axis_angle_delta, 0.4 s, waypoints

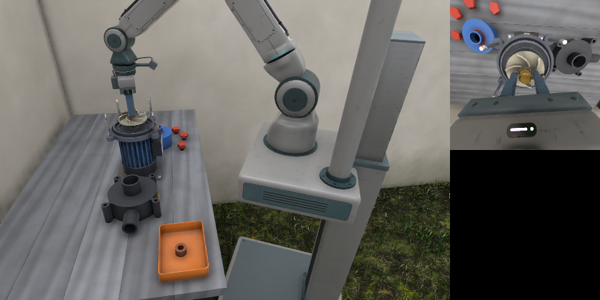R 585 40 1001, 0 0 -100, -56 83 0, 36. Base. Camera 32 814 1401, 24 -82 -52, -96 -29 2

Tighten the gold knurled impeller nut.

position: 0.0 0.0 -0.2; rotation: 0.00 -0.01 1.00 57.4
